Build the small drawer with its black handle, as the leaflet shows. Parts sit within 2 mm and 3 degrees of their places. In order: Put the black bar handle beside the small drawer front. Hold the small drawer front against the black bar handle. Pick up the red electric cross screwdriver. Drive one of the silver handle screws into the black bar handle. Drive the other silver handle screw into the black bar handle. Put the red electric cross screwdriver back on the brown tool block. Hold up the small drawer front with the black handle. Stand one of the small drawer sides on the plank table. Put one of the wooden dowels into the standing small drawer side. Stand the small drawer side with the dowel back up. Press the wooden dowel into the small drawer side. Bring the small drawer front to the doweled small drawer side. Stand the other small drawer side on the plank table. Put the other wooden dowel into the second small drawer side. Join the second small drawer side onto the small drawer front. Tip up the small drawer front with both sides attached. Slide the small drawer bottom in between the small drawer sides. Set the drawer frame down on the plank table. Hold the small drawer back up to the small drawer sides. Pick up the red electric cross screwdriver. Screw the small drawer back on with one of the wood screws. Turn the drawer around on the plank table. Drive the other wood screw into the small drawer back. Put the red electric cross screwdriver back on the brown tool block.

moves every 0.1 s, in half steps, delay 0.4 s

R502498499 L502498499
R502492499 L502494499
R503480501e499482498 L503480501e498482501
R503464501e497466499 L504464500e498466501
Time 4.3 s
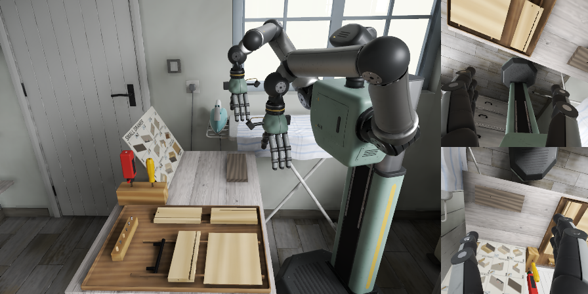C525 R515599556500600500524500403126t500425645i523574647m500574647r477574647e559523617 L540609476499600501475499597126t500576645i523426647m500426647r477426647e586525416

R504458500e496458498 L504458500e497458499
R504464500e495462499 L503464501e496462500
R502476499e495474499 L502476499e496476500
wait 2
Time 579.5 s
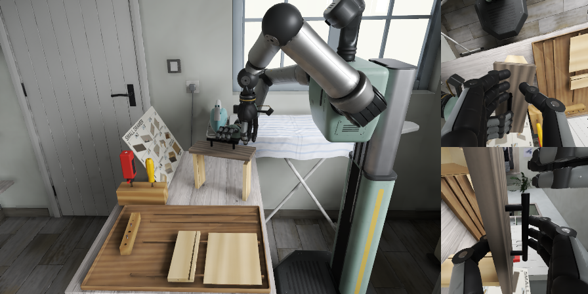C525 R499625530461501408501400499047t500465645i523530646m500530646r477530646e560585653 L523614518500600501465501406015t500517645i523484646m500484647r477484647e538509451

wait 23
L503512498501498502500
L504524500
L505528501
L504524502
L503514501
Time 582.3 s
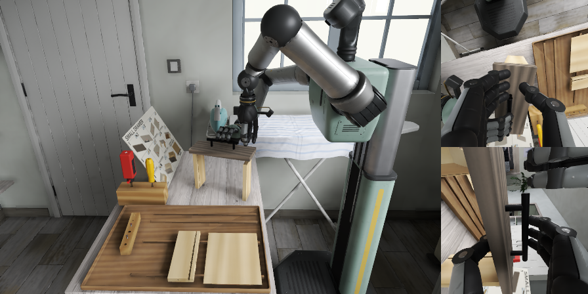C525 R500625530461501408501400499047t500465645i523530646m500530646r477530646e560585653 L523616518499600501465501406015t500517645i523484646m500484647r477484647e537510451

hold
hold
hold
hold
L502504499
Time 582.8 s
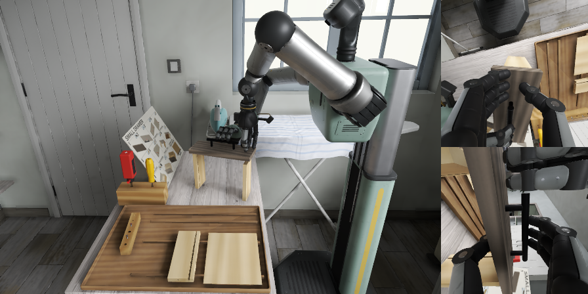C525 R500625530461501408501400499047t500465645i523530646m500530646r477530646e560585653 L523621519499600501466501406015t500517645i523484646m500484647r477484647e534513452

L502510499
L503512498
L502510496
L502512496
L502516496
R502498496 L502518496
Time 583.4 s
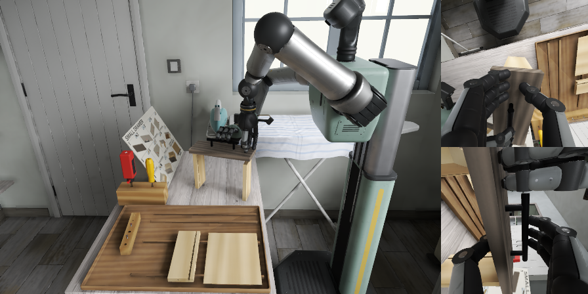C525 R500625530461501408501400499047t500465645i523530646m500530646r477530646e560585653 L523623519499600501466501406015t500517645i523484646m500485647r477484647e533514453

R502500496 L502520496m500499500
R501500497 L502524496t500501500
R501500497 L502526496t500501501i500499501
R501500497 L502526496m500499501
R501502497501500502500i500482495 L502528496t500499500i500500501m500500501
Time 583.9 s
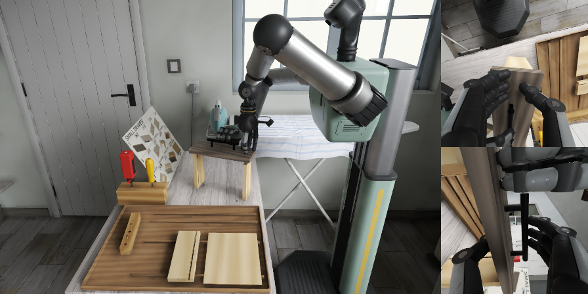C525 R500626530461501408502400498047t500465645i523530646m500530646r477530646e559585653 L523624519499600501466501406015t500517644i523485646m500485646r477484646e533515453

R501502497 L502530496t500495499i500502500m500502500r500502500e490512511
R501502497 L502532496t500491497i500504499m500504499r500504499
R501502497 L501534495
R501502497 L501536495
R501504497 L501538490r500502500
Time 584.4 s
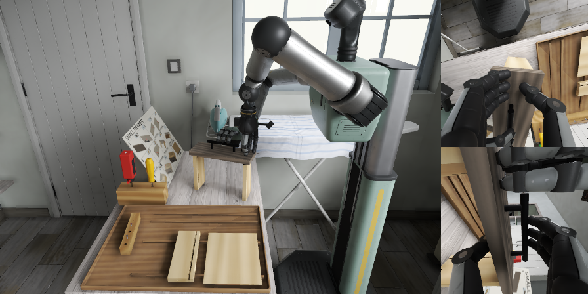C525 R500628530461501408502400498047t500464645i523530646m500529646r477529646e559586652 L523626519499600501466501406015t500518644i523485646m500485646r477485646e532516454

R502504496501500502500 L500538488
R502502496 L499536487t500501501m500499501r500499501
Lt500502502i500499502m500498502r500499502
Lr500498502
Lt500503502
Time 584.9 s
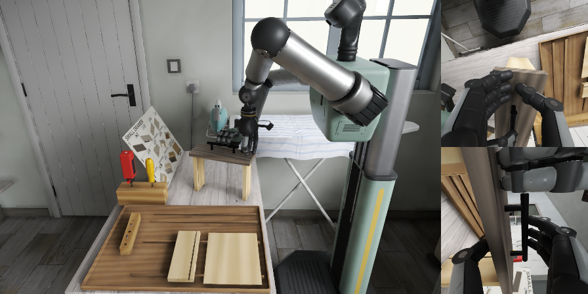C525 R500629530461501408502400498047t500465645i523530646m500530646r477529646e559587652 L523628520499600502465502406002t500510641i523489643m500489644r477489644e531517454

Li500498502
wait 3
L500528488
L500520488
L500506488
L500488488i500499502
L502470492i500499501
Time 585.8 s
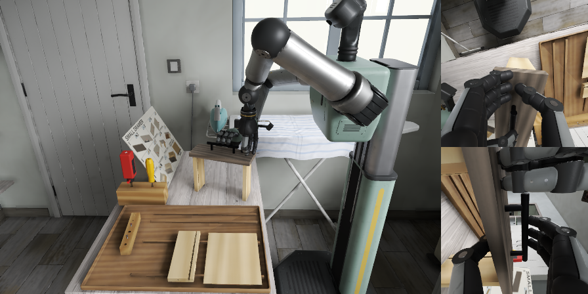C525 R500629529461501408502400498047t500465645i523530646m500530646r477529646e559587652 L523628520499600503465502406003t500509641i523489643m500489644r477489644e531517454

Ri500481495 L503450498t500506502i500497501m500497501r500497501
L504440500t500506502i500497501m500497501e526466493
L502438499t500505502e528466492
L502448499e521476492
L501464497e513486495
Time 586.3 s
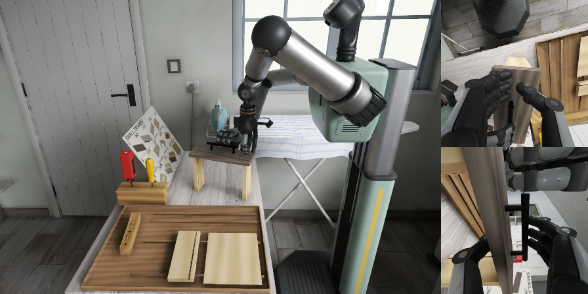C525 R499629529461501408502400498047t500465645i523530646m500530646r477529646e559587652 L523622519499600501466501406008t500513643i523486646m500487646r477486646e534514452

L501482497
Rt500538485
hold
hold
Rt500538486 L503500498
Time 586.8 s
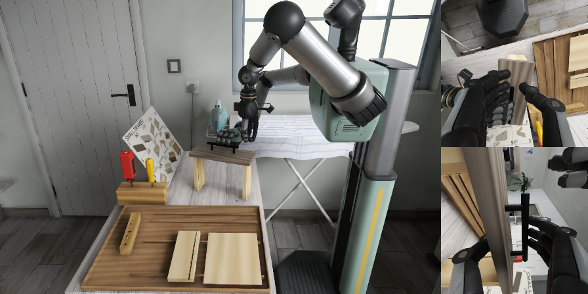C525 R500629529461501408502400498047t500465645i523530646m500530646r477529646e559587652 L523610519499600501466501406015t500517645i523484646m500484646r477484646e539507450

hold
L503502498
hold
hold
hold
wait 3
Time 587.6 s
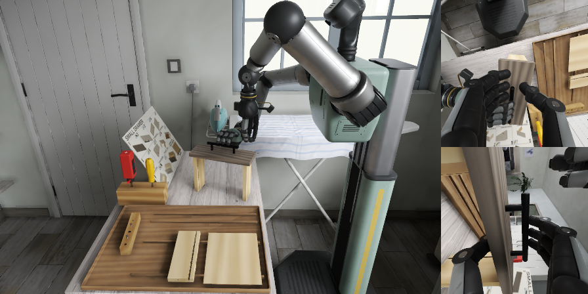C525 R500630529461501408502400498047t500465645i523530646m500530646r477530646e559587652 L523611519499600501466501406015t500517645i523484646m500484646r477484646e539508450

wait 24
R502500499 L502500499
L503510498
L503524498
L502540496
L501552497
R502500499503500501500 L502552496
L502544496e482520513
L503532498
R502502499 L503522498
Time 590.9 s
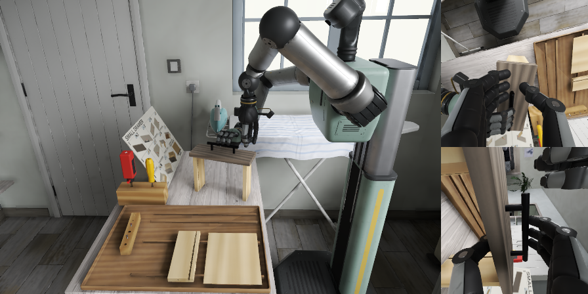C525 R500630529461501408502400498047t500465645i523530646m500530646r477530646e559587652 L523619519499600501466501406015t500517645i523484646m500484646r477484646e535512452

L502516496
L501512497
Ri500480495 L502514499
L501518497
L501522497i500499501
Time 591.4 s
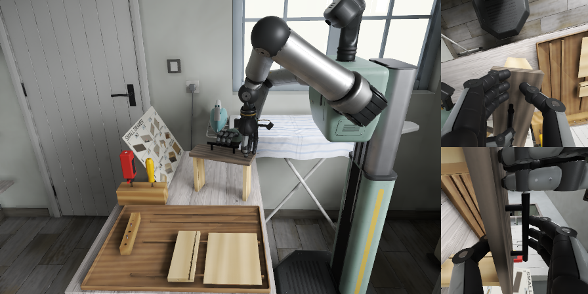C525 R500630529461501408502400498047t500465645i523531646m500530646r477530646e559587652 L523627519499600501466501406015t500517645i523484646m500484646r477484646e532516454

L501526497m500499501
L501530497r500499501
L502534496
L502538496t500500502
L501540495i500498502m500498502
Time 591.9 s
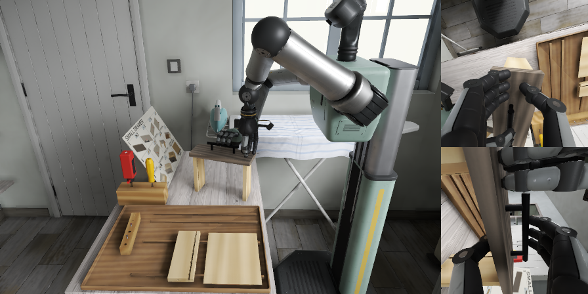C525 R500630529461501408502400498047t500465645i523531646m500530646r477530646e559587652 L523627519499600501466500406015t500518644i523485646m500485646r477485646e531516455

L501544495
Li500497502r500498501
R497500499500500500500 L497500499500500500500m500497502r500498502
Lt500500503i500497503r500497502
R500500500 L500504500t500500501r500499500
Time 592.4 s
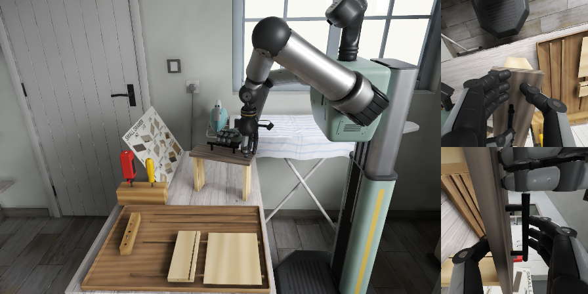C525 R500630529460501408502400498047t500465645i523531646m500530646r477530646e559587652 L523627519498600501466500406015t500518644i523485646m500485646r477485646e531517455

Li500500501m500499500
Lr500501500
Lt500500499i500500499m500501499
L505502497r500501500
L505494497
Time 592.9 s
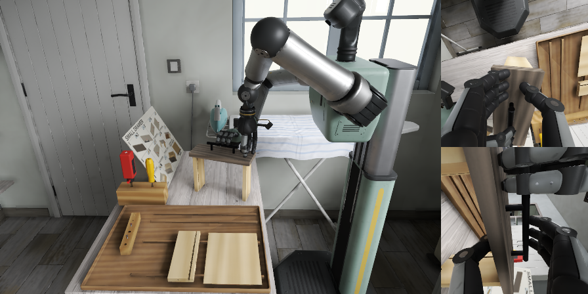C525 R499630529461501408502400498047t500466645i523531646m500531646r477531646e559587652 L522627519499600501466500406017t500518646i523484647m500483647r477483647e531516455

L506482499
L505464501502500499500
L504452500
L503446498e523470488
L502446499e524470490
L500454500e519478493
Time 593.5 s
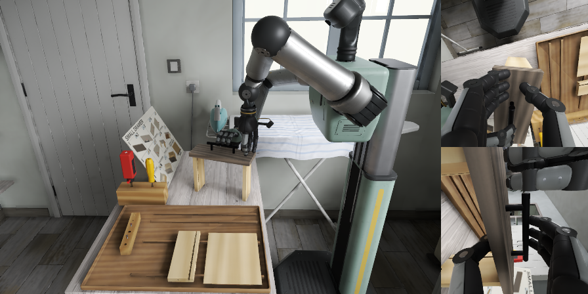C525 R499630529461501408502400498047t500466645i523531646m500531646r477531646e559587652 L523623519499600501466501406016t500518645i523484646m500484646r477484647e533515453

L502468499
L502484499
hold
hold
hold
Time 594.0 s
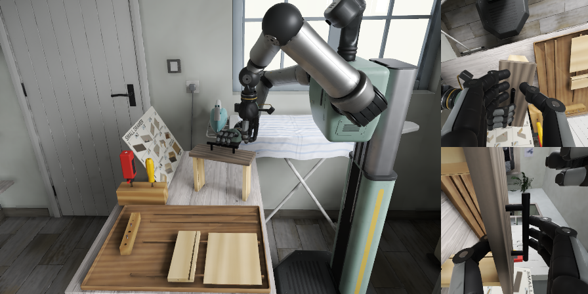C525 R499630529461501408502400498047t500466645i523531646m500531646r477531646e559587652 L523610519499600501466501406016t500518645i523484646m500484646r477484647e539508450

hold
hold
L501500497
hold
hold
L502500499
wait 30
Ri500479494
hold
hold
hold
hold
hold
hold
hold
hold
hold
hold
hold
hold
hold
Rr500481496
hold
hold
hold
R502494499e497494499 L501494497e500494500
R502480499e497480499 L501480497e500480500
R501462497e499464498 L502462499e499466498
R502444496e500454500 L504450500e499458498
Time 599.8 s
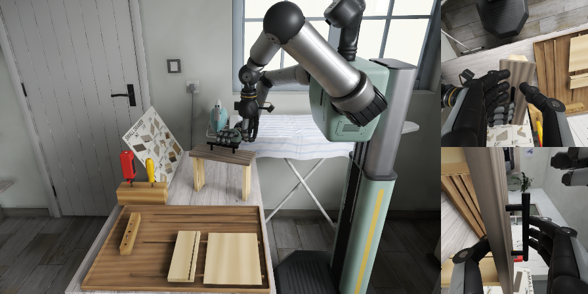C525 R499630529461501408502400498047t500466645i523531646m500531646r477531646e559587652 L523610519499600501466501406016t500518645i523484646m500484646r477484647e539508450

R505440497e501452502 L506448499e502456499
R503446498e498456501 L505452497e502458499
R502456496r500481495e496462498 L503460498e498462501
R501458497e498462497 L501462497e498462501
R502462499e498464497 L501466497e496464500
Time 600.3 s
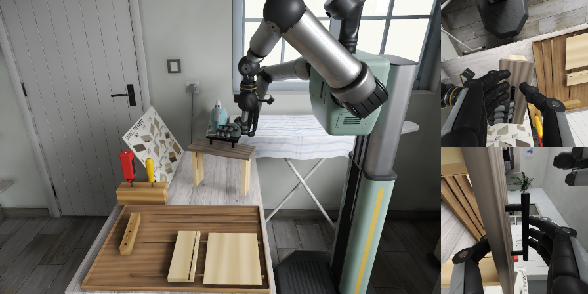C525 R499620530460502408502400497047t500466645i523531646m500531646r477531647e559578652 L523600519499600501466501406016t500518645i523484646m500484646r477484647e539498450

R503472498e497468495 L502474499e492470502
hold
L503498498
hold
hold
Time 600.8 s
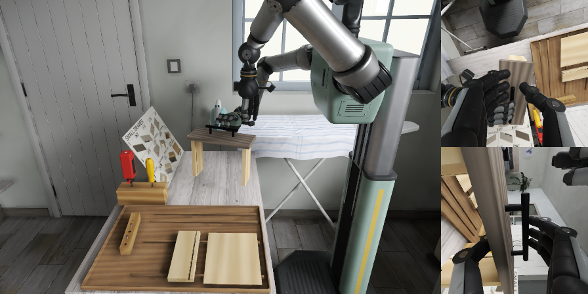C525 R499610530460502408502400497047t500466645i523531646m500531646r477531647e559567652 L523590519499600501466501406016t500518645i523484646m500484646r477484647e539488450

hold
hold
hold
hold
hold
Ri500480495
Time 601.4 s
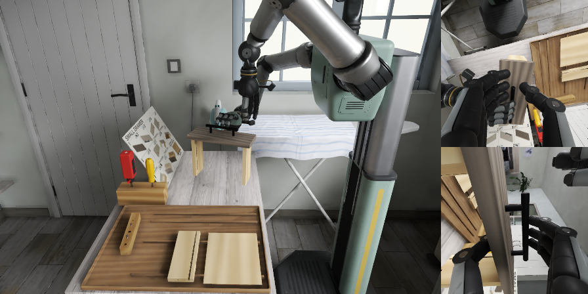C525 R499610530460502408502400498047t500466645i523531646m500531646r477531647e559567652 L523590519499600501466501406016t500518645i523484646m500484646r477484647e539488451

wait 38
L500496477t500502500i500499500m500499500r500498500
L496494451t500505500i500495500m500495500r500495500
L490492425t500508500i500492500m500492500r500492500
L487492405t500510500i500489500m500489500r500490500e527504421
L486492399t500512500i500489500m500489500r500489500e535504418
L486494403500496500500t500512500i500488500m500488500r500488500e534510424
R501496502497504495500 L486504415499490498500t500513500i500488500m500488500r500488500e526516438
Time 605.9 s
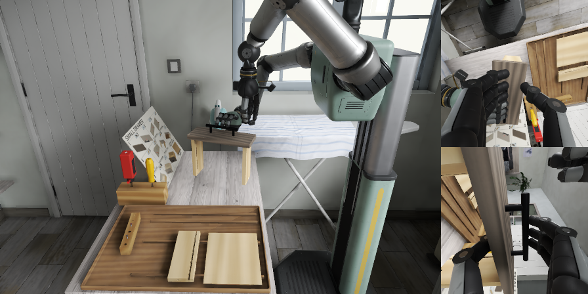C525 R499610530460501408502400498047t500466645i523531646m500531646r477531647e559567652 L521590510499600501466501406024t500522645i523480646m500480646r477480647e541488441

R500494504492508486500 L487514431499484498500t500512500i500488500m500488500r500488500e513520455
R501494509489510478500 L489526446498474497500t500513500i500488500m500488500r500488500e500524469
R501494509487512475500 L489536458498468497500t500513500i500489500m500488500r500488500e486538476
R501496509485514472500 L489540462498466497500t500513500i500489500m500488500r500488500e478550476
R501496509485516472500 L490538464497466495500t500512500i500489500m500489500r500488500
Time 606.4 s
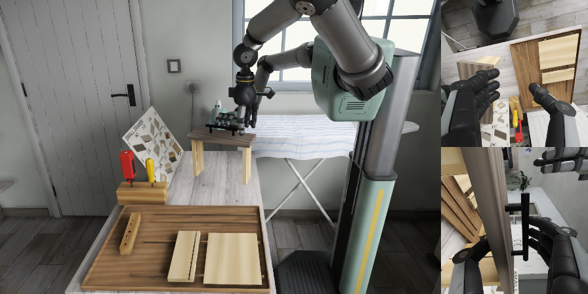C525 R499610530458501409497400500047t500466645i523531646m500531646r477531647e560568652 L516590486500600502472502404058t500538645i523462647m500462647r477463647e549492422

R501494509484516473500 L491538461497464495500t500511500i500490500m500490500r500490500
R501496509482516474500 L489538462498464497500m500494500r500494499
R502496508481516472500 L490538464498466497500t500504499
R501496509479514473500r500480495 L489540462497466495500
R501496509480514475500 L489540462495466496500
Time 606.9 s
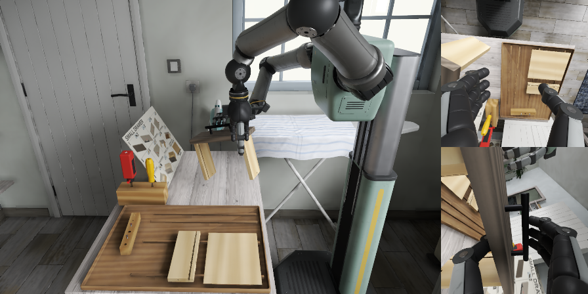C525 R498610533446502416472405516047t500466645i523530646m500531646r477531647e563570654 L513601475505600501505501400093t500556646i523445647m500445647r477445648e546502415

R501496509480516475500 L489540462495466496500t500501500
R501498509478516476500 L490538464496466498500e491544482
R501498509477516477500 L489538462496466498500
R501498506477514477500 L489538462495466496500
R501500509477514477500e498514492 L489538462495466496500
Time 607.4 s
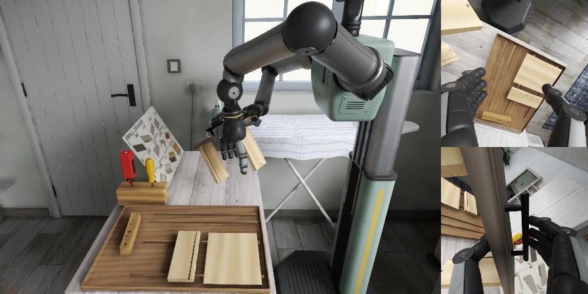C525 R497610535435503424453420537047t500466645i523530646m500531646r477531647e566574654 L509613464509600500537497407099t500559645i523442647m500442647r477442647e544510411

R499500510475516478500e497516490 L490538464495466496500
R499502510475516478500 L488538465493466497500
R501502509476516479500 L489538462493466497500
R501502509474516480500 L489540462493466497500
R501502509473516481500 L489538462493466497500
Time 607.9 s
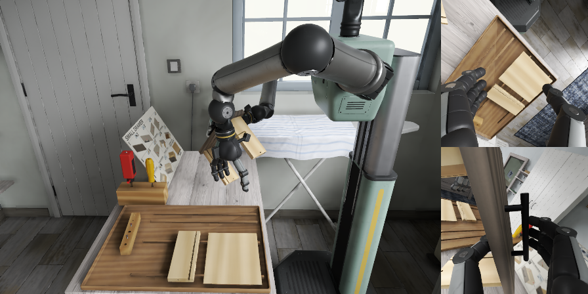C525 R496611538425503434445442560047t500466645i523530646m500531646r477531647e567578652 L505624454514599500565491425099t500560645i523442647m500442647r477442647e543520407

R501504509473516481500 L489538462492466495500e490536499
R501504509471516483500 L490538464492466495500e490540499
R501504509471516483500 L488538465493468497500
R501506509471516483500 L487538463492468498500
R501506509470516485500 L489540462491466496500
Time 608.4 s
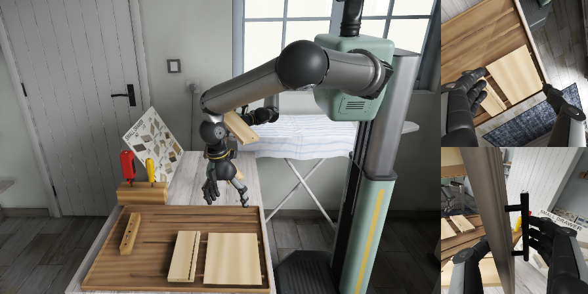C525 R495612541416503445447469579047t500466645i523530646m500531646r477531647e568585650 L501635443519598499586483451099t500560645i523442647m500442647r477442647e541528407

R499506510468516486500e498524480 L488538465491466496500
R501508509468516486500e497524479 L488536465491468496500
R499508510469516488500 L491528473492474498500
R501508509469516488500 L496520481495482499500
R501506509468516489500 L499510491498490501500
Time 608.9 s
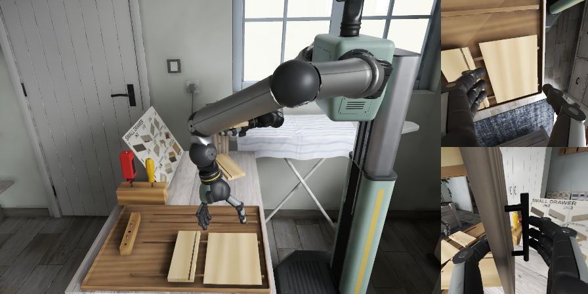C525 R494615544409503458458500591047t500466645i523530646m500531646r477531647e569593645 L497647433524597499596477483099t500560645i523442647m500442647r477442647e538537408

R501508509468516489500e513534476
R501508509467516492500e523540477
R499510510467516492500e529542475 L503496501
R500510507467516492500e533542473
R501510509468516494500r500479494e535538472
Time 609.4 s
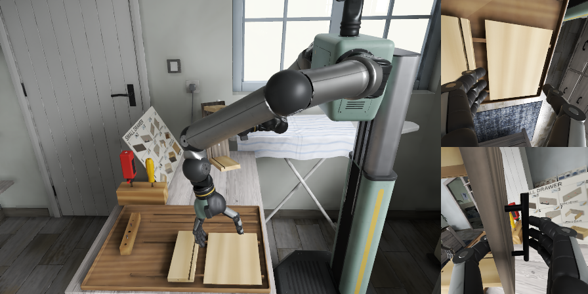C525 R493618546405503470472528592047t500466645i523530646m500531646r477531647e570599640 L495652428525597499597475498099t500560645i523442647m500442647r477442647e536540410

R501508509472512496500e528530476
R501504506480508498500e517520482
R502500503490504499500
hold
hold
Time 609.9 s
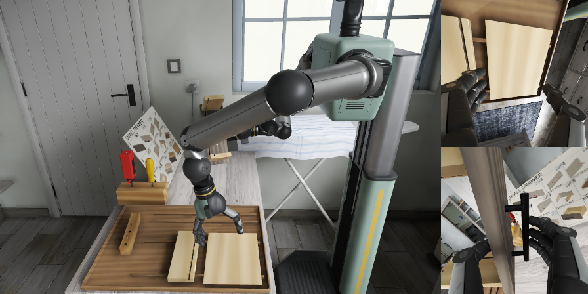C525 R492622549401504484488557581047t500466645i523531646m500531646r477531647e580612632 L495652428525597499597475498099t500560645i523442647m500442647r477442647e536540409

hold
hold
hold
L504496502
L505496504
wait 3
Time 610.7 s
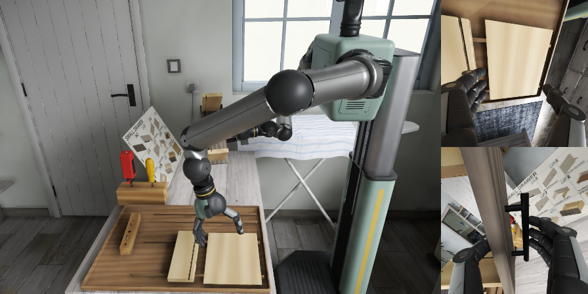C525 R492622549401504485490560580047t500466645i523531646m500531646r477531647e581613631 L495652428525597499597475498099t500560645i523442647m500442647r477442647e536540409

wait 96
L503506501
L501516502499500503500
L501528502500500504500
Rm500479495 L501536502501500506500e500530496
L501540502501500506500e502538496
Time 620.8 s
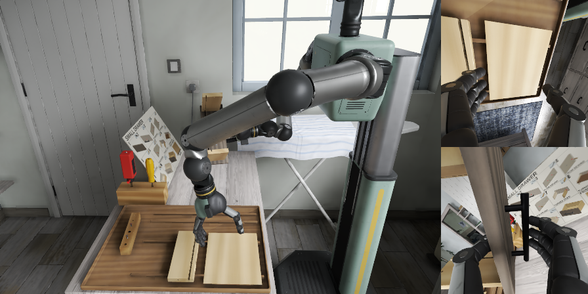C525 R492622549401504485490560580047t500466645i523531646m500531646r477531647e581613631 L496652429525597499597475498099t500560645i523442647m500442647r477442647e536541409

L503540501501500506500e501536497
L501530502e503528501
Ri500480495m500479494 L501520502500500504500e500522500
L501510502e498516501
hold
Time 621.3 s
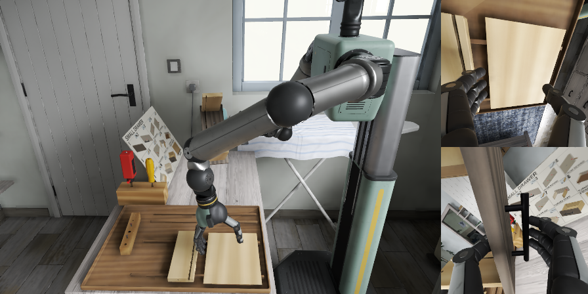C525 R492622549401504485490560580047t500466645i523531646m500531646r477531647e581613631 L495662429521598500598479498099t500560645i523442647m500442647r477442647e537548408

hold
hold
hold
hold
hold
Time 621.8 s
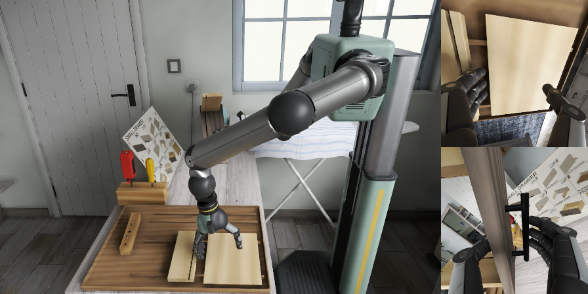C525 R492622549401504485490560580047t500466645i523531646m500531646r477531647e581613631 L495666429519598500598481498099t500560645i523442647m500442647r477442647e537551408

hold
L503504501
L503512501
L503516501
L503516501
L505510501
L508502502501500497500
L512498500500500496500
L514498501499500494500
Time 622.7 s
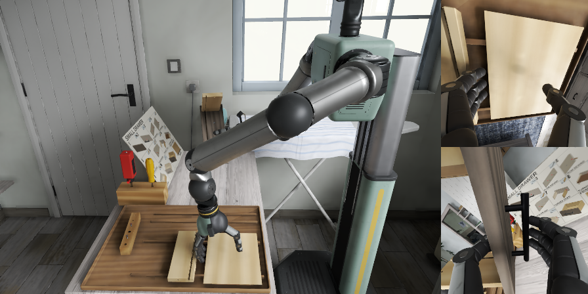C525 R492622549401504485490560580047t500466645i523531646m500531646r477531647e581613631 L495669429519598500598481498099t500560645i523442647m500442647r477442647e537553409

L517498501
L519500500500500496500
L520500498500500496500m500501500
L520500498500500496500
L516500500500500496500
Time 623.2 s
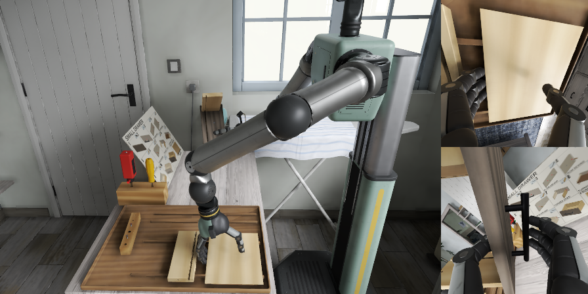C525 R492622550401504485490560580047t500466645i523531646m500531646r477531647e581613631 L497670429522598500598478498100t500560645i523441647m500441647r477442646e537554409

L514500501i500502500m500502500
L512496500
L509490499
L509482499i500503501r500503501
L509474499m500503501
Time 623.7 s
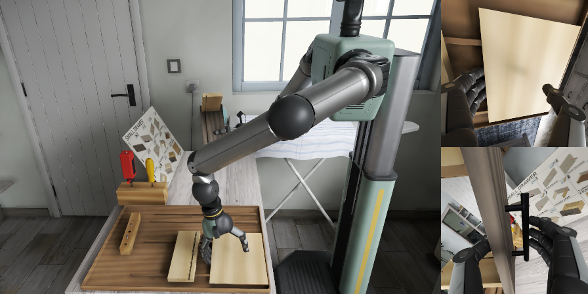C525 R492622549401504485490560580047t500466645i523531646m500531646r477531647e581613631 L500669429524597500597476498101t500560645i523441646m500441646r477441646e538554408

L512468500i500504501m500504501
L514466501r500504501
L516464500e502480492
L518462499i500505500m500505500r500504500e504476491
L519462500
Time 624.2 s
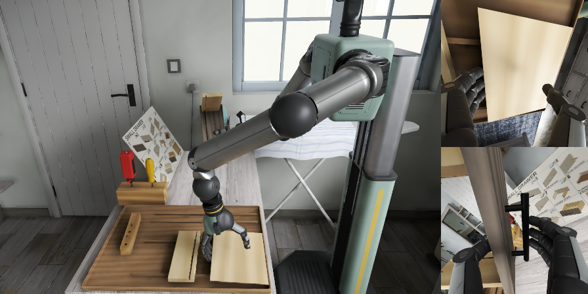C525 R492622549401504485490560580047t500466645i523531646m500531646r477531647e581613631 L501664428524597500597476498102t500560645i523440647m500440646r477440646e539551406

L522466498r500504500
L525466499m500503501
L528466500
L531468500r500502501
L534468498
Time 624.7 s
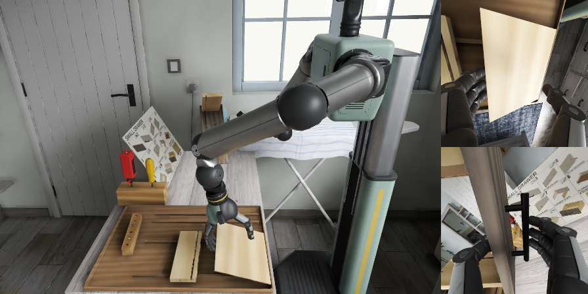C525 R492622549401504485490560580047t500466645i523531646m500531646r477531647e581613631 L504655428524597500597476498099t500560645i523443646m500443646r477443646e543545402

L532466499i500499500m500499500r500499500
L535468500i500498500m500498500r500498500
L538472501
L539476502
L533480501i500499500
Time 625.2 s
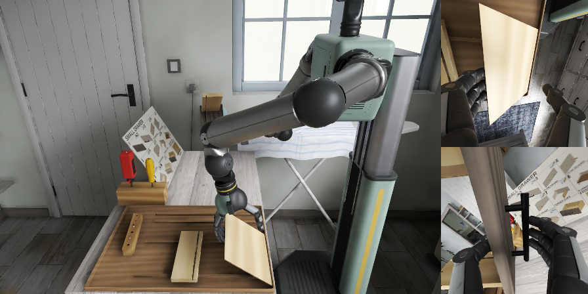C525 R492622549401504485490560580047t500466645i523531646m500531646r477531647e581613631 L512646428524597500597476498097t500560645i523444646m500445647r477444647e550542396

L526484501
hold
hold
hold
hold
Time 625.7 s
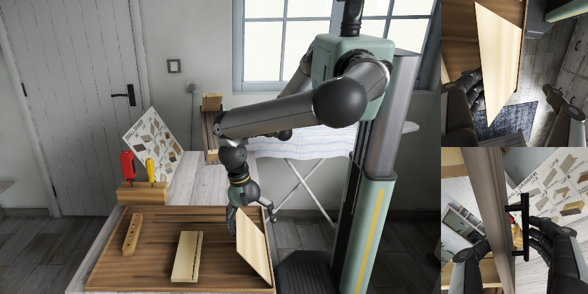C525 R492622549401504485490560580047t500466645i523531646m500531646r477531647e581613631 L520641427525597500597475498099t500560645i523442647m500443647r477442647e556541392

hold
hold
hold
hold
hold
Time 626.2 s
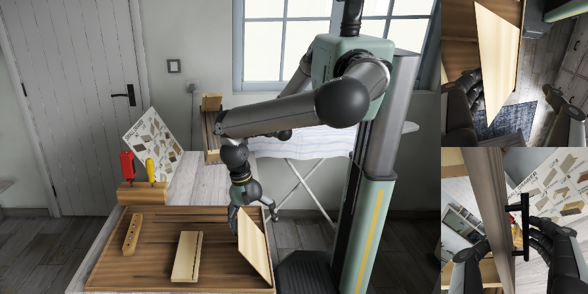C525 R492622549401504485490560580047t500466645i523531646m500531646r477531647e581613631 L521641427525597500597475498099t500560645i523442647m500443647r477442647e557540391

hold
hold
hold
hold
hold
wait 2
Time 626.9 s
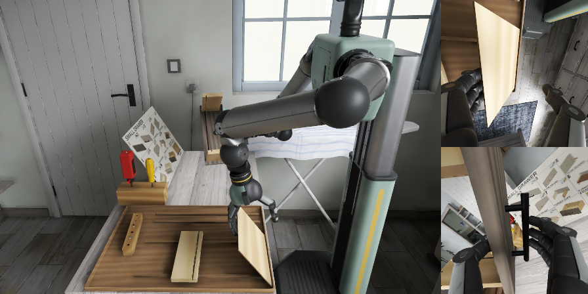C525 R492622549401504485490560580047t500466645i523531646m500531646r477531647e581613631 L521641427525597500597475498099t500560645i523442647m500443647r477442647e557540391

hold
hold
hold
hold
hold
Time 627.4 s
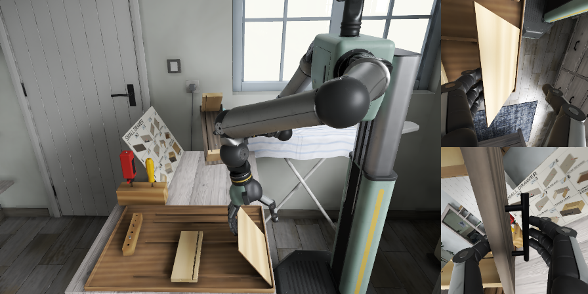C525 R492622549401504485490560580047t500466645i523531646m500531646r477531647e581613631 L521641427525597500597475498099t500560645i523442647m500443647r477442647e557540391

hold
hold
Rt500536486
hold
hold
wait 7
